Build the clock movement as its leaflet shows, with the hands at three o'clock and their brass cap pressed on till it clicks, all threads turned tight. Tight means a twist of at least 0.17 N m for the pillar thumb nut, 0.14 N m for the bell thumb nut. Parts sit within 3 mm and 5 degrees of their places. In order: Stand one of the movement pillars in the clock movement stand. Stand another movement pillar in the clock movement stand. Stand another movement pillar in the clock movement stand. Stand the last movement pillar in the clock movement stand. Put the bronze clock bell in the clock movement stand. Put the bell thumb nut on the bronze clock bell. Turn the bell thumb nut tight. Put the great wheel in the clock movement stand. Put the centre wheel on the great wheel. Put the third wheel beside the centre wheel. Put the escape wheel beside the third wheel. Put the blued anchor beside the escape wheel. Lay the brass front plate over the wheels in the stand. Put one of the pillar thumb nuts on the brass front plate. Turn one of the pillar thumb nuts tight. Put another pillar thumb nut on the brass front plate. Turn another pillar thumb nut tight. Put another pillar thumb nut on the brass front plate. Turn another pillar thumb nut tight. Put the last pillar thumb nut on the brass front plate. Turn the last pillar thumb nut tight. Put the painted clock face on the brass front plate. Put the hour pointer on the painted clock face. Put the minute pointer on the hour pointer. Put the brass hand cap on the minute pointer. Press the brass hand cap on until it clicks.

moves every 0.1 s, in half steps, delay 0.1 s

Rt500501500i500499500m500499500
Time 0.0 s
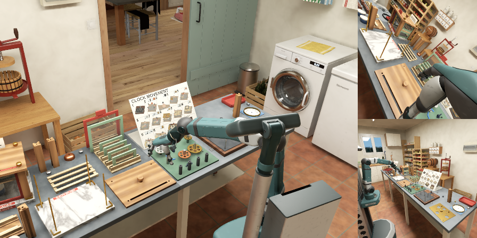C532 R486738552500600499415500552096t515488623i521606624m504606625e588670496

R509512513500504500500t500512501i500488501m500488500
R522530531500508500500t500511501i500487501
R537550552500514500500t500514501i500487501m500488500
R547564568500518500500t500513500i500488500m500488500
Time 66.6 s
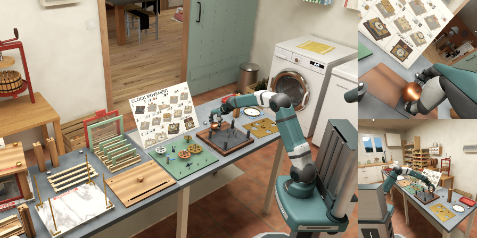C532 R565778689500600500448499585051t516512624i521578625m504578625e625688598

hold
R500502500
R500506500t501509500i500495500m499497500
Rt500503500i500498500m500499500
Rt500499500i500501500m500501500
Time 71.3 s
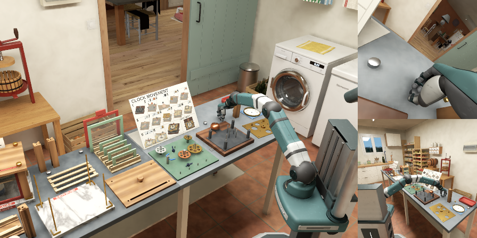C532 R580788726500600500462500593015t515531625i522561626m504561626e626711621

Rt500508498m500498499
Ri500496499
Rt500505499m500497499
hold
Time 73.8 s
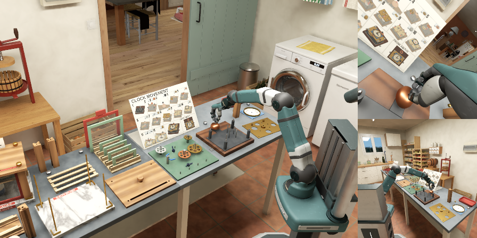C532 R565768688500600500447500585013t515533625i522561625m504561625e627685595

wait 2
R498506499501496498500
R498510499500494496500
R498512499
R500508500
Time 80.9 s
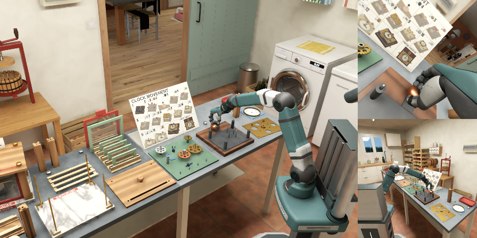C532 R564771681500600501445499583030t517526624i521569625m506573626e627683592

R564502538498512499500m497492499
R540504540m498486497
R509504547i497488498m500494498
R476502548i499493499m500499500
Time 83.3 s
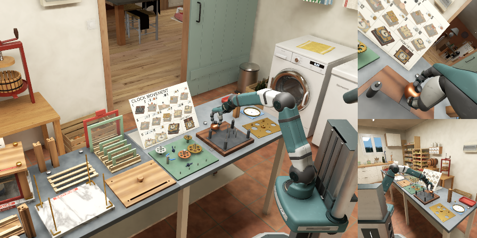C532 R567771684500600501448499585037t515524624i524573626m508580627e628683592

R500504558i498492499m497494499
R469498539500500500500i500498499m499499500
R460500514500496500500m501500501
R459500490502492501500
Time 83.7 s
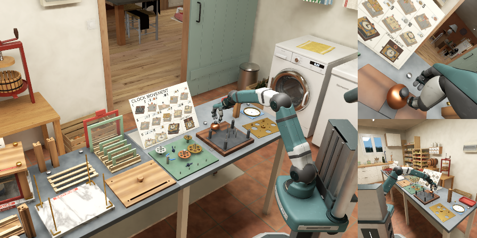C532 R567772695501600500450500586029t515524624i521569625m503569625e627688600

R458500476502492501500
R456500471500492500500t508501501i500500501
R472500458500494500500t514502502
R493498443t522505503
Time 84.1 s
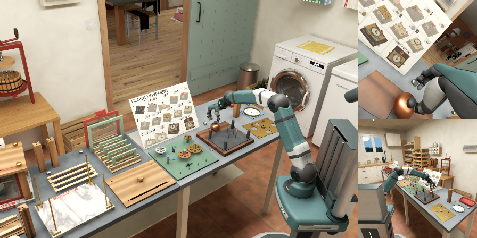C532 R560772692501600500444500583036t493518621i521569625m504569626e624689600

R514500445t524513501
R534502460t507504500
R544500488500506500500t500500499
R548498514498510499500t497499500
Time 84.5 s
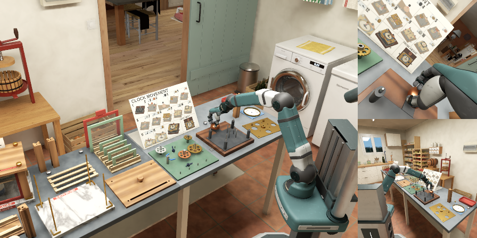C532 R563772681500600501444499583028t519526624i521569626m504569626e626684593

R556500532498512499500t497499500m499499499
R566502540498512499500m497494498
R542504544498510499500m497486496
R516506554m499488497
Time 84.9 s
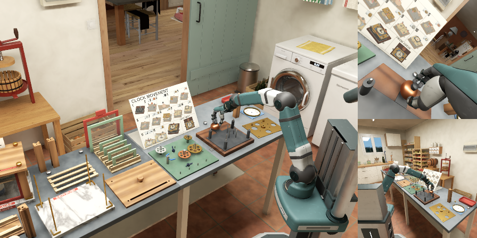C532 R570771686500600501449499586037t516524624i525580627m505572626e629683592

R482502553500502500500i497490498m499498500
R462500539500498500500i499498499m500501501
R460500514500494500500m500503501
R459500490500492500500
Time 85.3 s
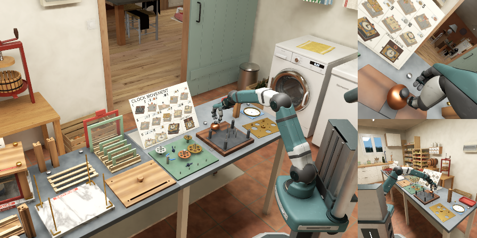C532 R567772695500600500450500586028t515524624i521568625m504568625e627688600

R458500476502492501500
R456500471502492501500t508501500
R472500458500494500500t514502501
R493498443500496500500t522504502
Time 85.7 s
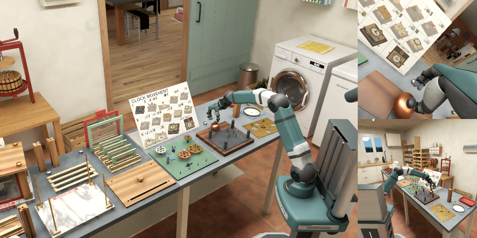C532 R560772692501600501445500583032t492521621i521569625m504569625e624689600

R512506438t527506503
R530506458499502502500t513504500
R544500488499506502500t502500500
R550498514500510500500t498499500
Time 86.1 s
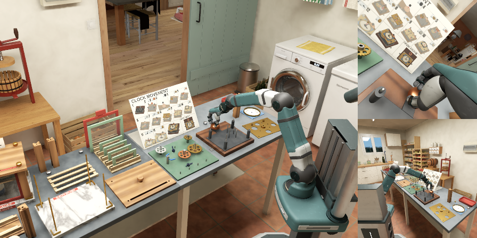C532 R563772681500600501444500583028t519526624i521569625m504570625e626684593

R556500532498512499500t496499501
R567500543498514499500m497497500
R555502560m494495499
R536502574i500501500m492492498
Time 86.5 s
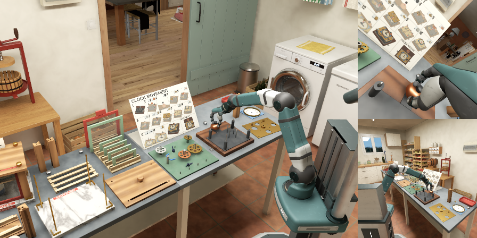C532 R566771682500600501447500585034t515524625i522568625m513578627e628683592

R500506541498502499500m495487497
R459500485500492500500i499498500m499498500
R468500446502490501500m500501501
R507500440
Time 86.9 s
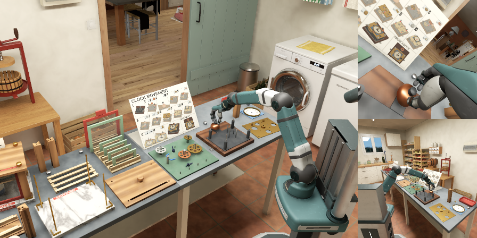C532 R565772687501600500446500584029t515525625i521569625m504567625e627686596

R535498467500502500500m501500500
R541502495498506499500m501489497
R536506513496508498500m501480496
R534506516m501476495
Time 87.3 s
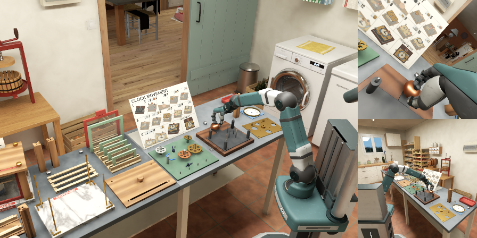C532 R568771682500600502447498584039t515525625i524571626m504586628e630682591

R528506522496506498500i497498500m501473494
R524506530498506499500m501472492
R521506537i495499500m501471491
R522504542498506499500i494503500m501473490
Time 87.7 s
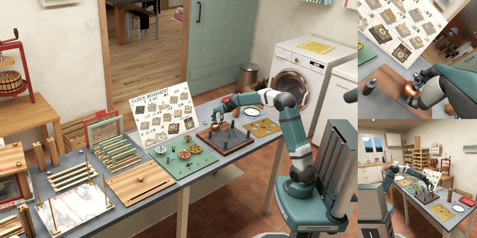C532 R567771684500600501447499585031t515525625i525564625m503577627e629683592

R522504546i494506501m502475491
R511504535i494499500m501488495
R474498500500496500500i499500500m500510505
R455500468500490500500i501500500m499516507
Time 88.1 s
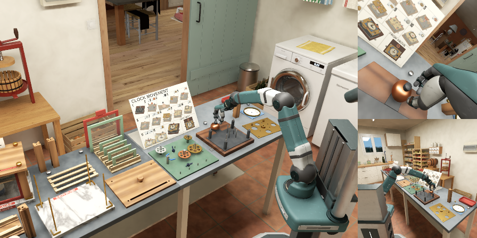C532 R569771691500600500450500586021t515525625i519570626m505552618e628686597

R476500447m500514506
R511500442i502500500m500507502
R536500470500502500500m500501500
R542504498498506499500m501489498
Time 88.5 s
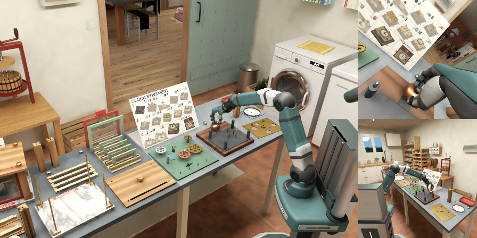C532 R566771682500600501446499584037t515525625i521570626m504584628e628683592

R538506513498508499500m500480497
R535504515i498499500m500477496
R531504513i497498500m500474494
R529506514m501472493
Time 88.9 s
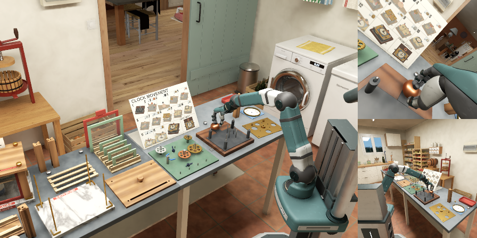C532 R568771683500600502447499585037t515525625i526570626m503584628e630682591

R530506512496506498500i494498499m502471491
R530506512m503471491
Ri492498499m504473490
R529506514498504499500i491497499m504472490
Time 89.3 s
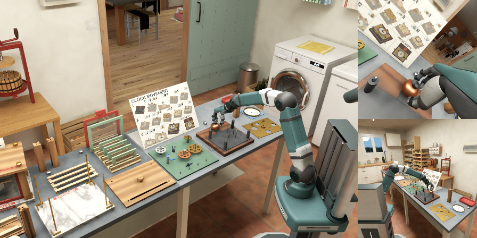C532 R569771683500600501448499585034t515525625i528570626m501577627e630682591

R526506520i490497499m504471489
R523506529498506499500i489497499m504470488
R521506537i489498499m504470488
R519504543i488500499m504472487
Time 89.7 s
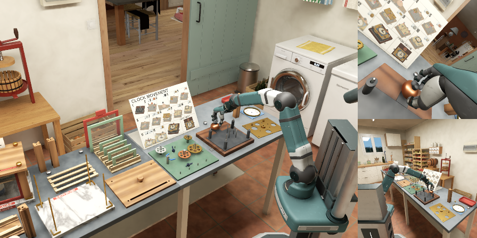C532 R568771684500600501447499585029t515525625i527565625m501572626e629683592

R518504546i487503500
R515502547i487507501m505477488
R496502516499502502500i493499499m502501501
R475498488500496500500i503501500m500513507
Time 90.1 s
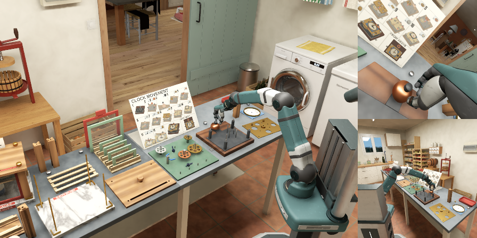C532 R569772691500600500449500586017t515525625i515568625m505546614e628686597

R478502485i505501501m499516509
R492502493500498500500i505500501m499513506
Rm499512505
R500498500i502500500
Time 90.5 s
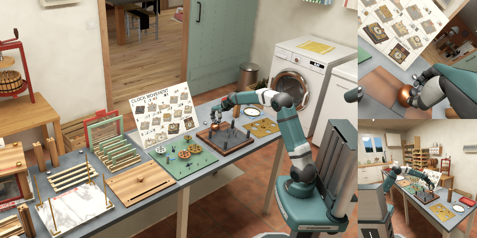C532 R565772688500600500447500585026t515525625i520569626m504563623e627686596

R501496503
R500476500
R498456495500498500500t500501500i500498500m500499500
R485456474500494500500
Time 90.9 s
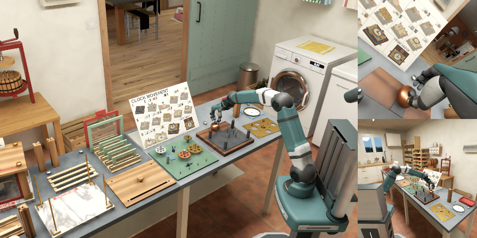C532 R565769688500600500447500585029t515525625i521569626m504569626e627685596

R468468452500490500500i500499500
R452480428500486500500
R442486411500482500500
R435494402500480500500
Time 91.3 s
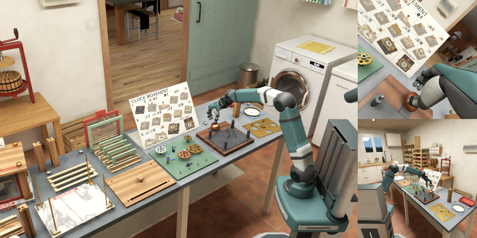C532 R558763677500600501441500580027t515526625i521568626m504568626e627682590

R434500399500478500500
R433510401498478499500
R433518401498478499500
R433530401498478499500
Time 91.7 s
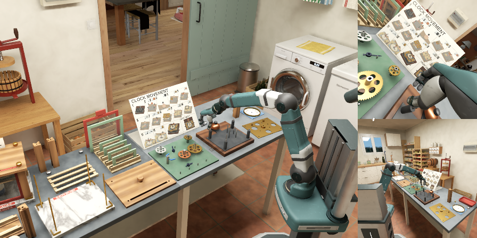C532 R545763658501600501429500570027t515526625i521568626m504568625e626679582

R436534404499480502500
R444532416499482502500
R455526432500486500500
R473516461498492499500
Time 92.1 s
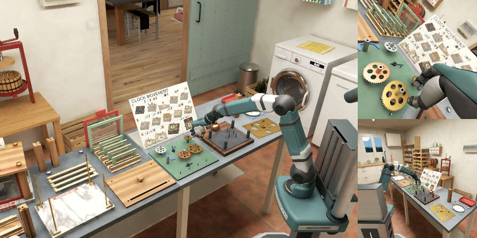C532 R534770640500600501420500560027t515526625i521568626m504568625e623679577

R488506482
hold
hold
hold
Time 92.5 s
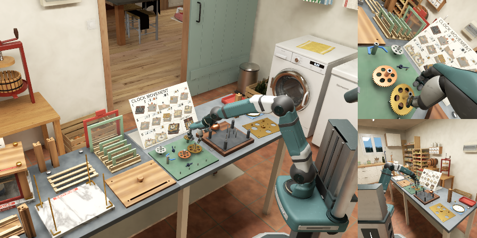C532 R531771637501600500419500558027t515526625i521568626m504568625e621679577

hold
R500514500
R502530501
R502538501
R500536500501500503500
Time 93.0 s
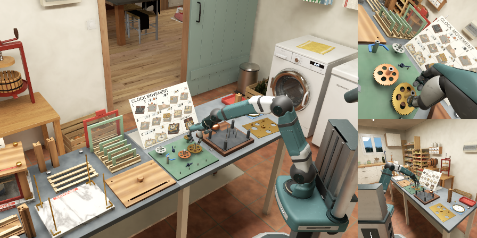C532 R532775637501600500419501558027t515526625i521568626m504568625e620680577

R500522500
R500508500500500500500
hold
Rt500506500i500494500m500494500
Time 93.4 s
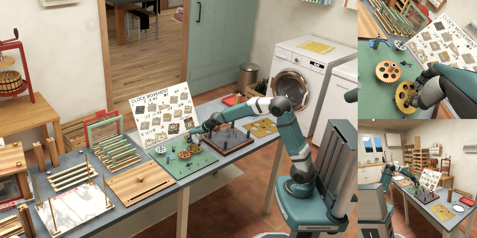C532 R531778637500600500419500558027t515526625i521568626m504568625e619681578

hold
Rt500506500i500494500m500494500
Rt500506500i500494500m500494500
Rt500505500i500494500m500494500
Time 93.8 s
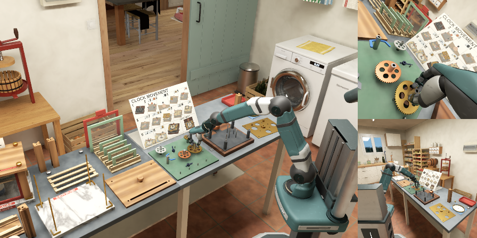C532 R531778637500600500419500558015t515532625i521562626m504562626e618681578

Rt500505500i500494500m500494500
Rt500506500i500493500m500494500
Rt500502499i500498499m500499499
Rt500506498i499496498m501498498
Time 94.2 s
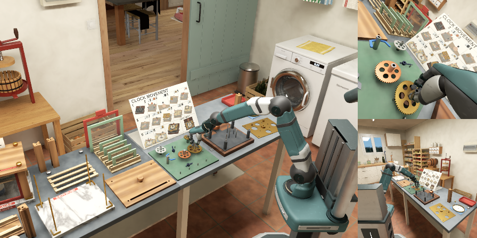C532 R531778637500600500419500558006t515535625i522556627m504556626e619681578

Rt501510496i499495497m501497498
Rt501509497
hold
hold
R502474501
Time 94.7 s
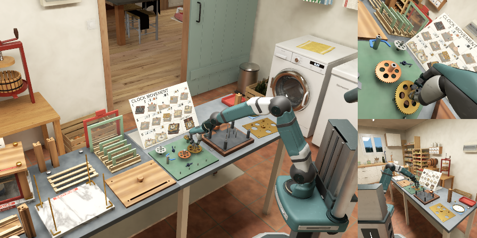C532 R531779637500600500419500558005t515536624i521556625m504556626e618681578

R506450502500502500500
R527440509500504500500
R553450518500508500500
R577458528500514500500
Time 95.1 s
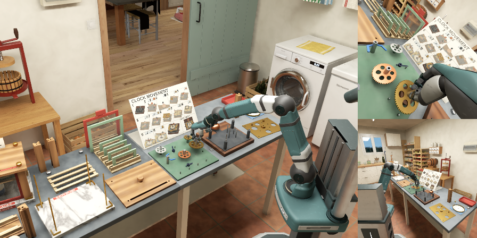C532 R535770638500600500420500560005t516536624i521556625m504556626e622679576

R595458533500518500500
R606460537500520500500
R608462538500520500500
R611468540500522500500
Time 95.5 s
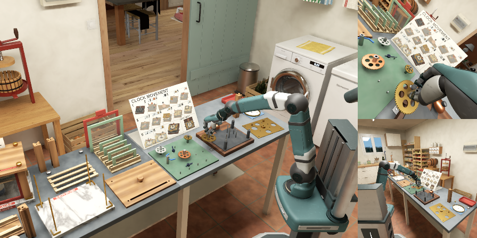C532 R554762644499600501428499570005t516536624i521556625m504556626e634674571

R609474539501522498500
R598482536499520497500
R577490528499516497500
R546496519501510498500
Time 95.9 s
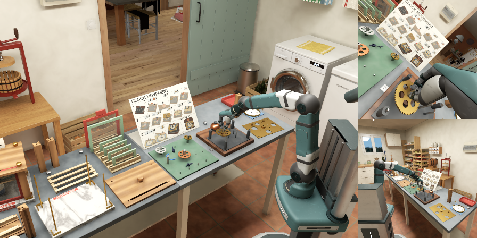C532 R574757651500600500439500579005t516536624i521556625m504556626e643671566

hold
R507498505
hold
hold
